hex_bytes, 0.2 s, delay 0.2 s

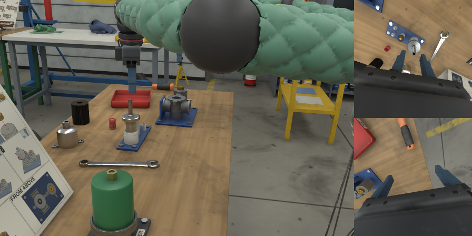R 35 305 1535, 0 100 0, 30 0 95, 110. L -121 286 984, 0 100 1, 9 1 -100, 38. Camera 467, 1 36 93, 100 -2 0

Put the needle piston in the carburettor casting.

8027FB8008008007FE0007FF8058008008007FEA6C
